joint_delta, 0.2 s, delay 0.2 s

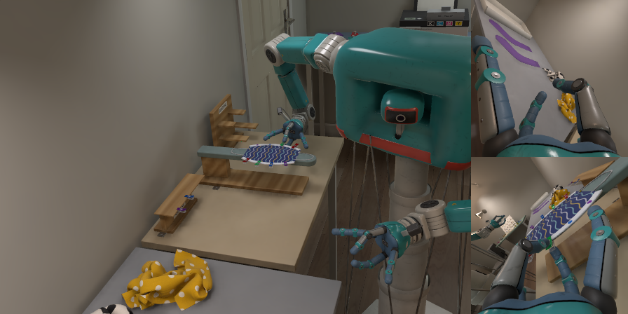R joints -35 81 -74 94 -123 -94 -22, 45 -474 128, 94 33 -10, -6 -11 -99, 6, tips 0 -9 123, 76 0 121, 0 10 123, -81 0 120. L joints 55 54 -87 115 -38 -59 -68, 535 159 246, 94 -34 -9, 8 -4 100, 18, tips 0 16 123, 95 0 110, 0 -16 123, -96 0 109. Torso joints 557. Base. Camera 1278 649 988, -58 -66 -48, -71 70 -10

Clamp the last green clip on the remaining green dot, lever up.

R501500500501500501500518t500488500i512500494m500511500r492500494 L500500500500500500500501t500500500i502500498m500500500r500500500
